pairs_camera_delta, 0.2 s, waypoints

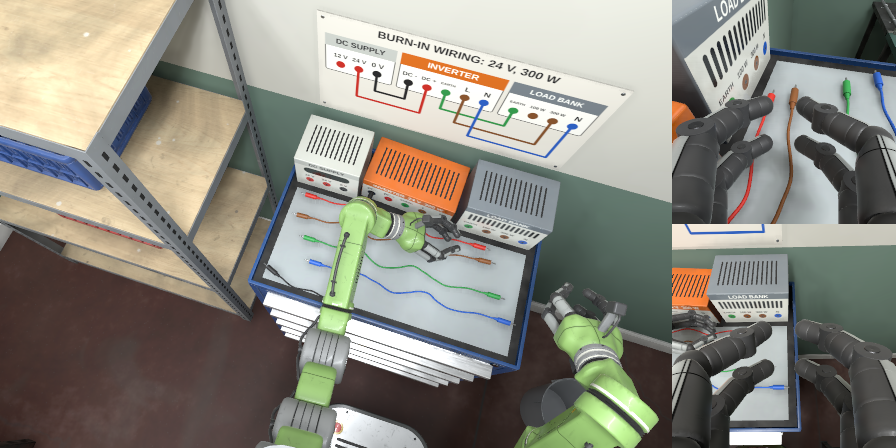R 424 136 834, 23 -45 87, 95 28 -10, 18, tips 18 -17 146, 18 17 147, -18 17 146, -18 -17 147. L 278 46 1133, 90 25 36, -11 93 -36, 17, tips 19 17 147, 18 -17 147, -18 -17 147, -18 17 147. Base. Camera 1141, 1 -36 -93

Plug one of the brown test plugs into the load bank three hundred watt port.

R: position x=-1 y=-1 z=+0 rotation rx=-0.1 ry=+0.0 rz=+0.0 grip=+1 thumb thumb_x=+0 thumb_y=+0 thumb_z=+0 index index_x=+0 index_y=+0 index_z=+0 middle middle_x=+0 middle_y=+0 middle_z=+1 ring ring_x=+0 ring_y=+0 ring_z=+1 | L: position x=-1 y=-1 z=+0 rotation rx=+0.0 ry=-0.1 rz=+0.0 grip=+1 thumb thumb_x=+0 thumb_y=+1 thumb_z=+0 index index_x=+0 index_y=+1 index_z=+0 middle middle_x=+0 middle_y=-1 middle_z=+0 ring ring_x=+0 ring_y=+0 ring_z=+0 | base forward=+0 left=-2 turn_left=+0.0
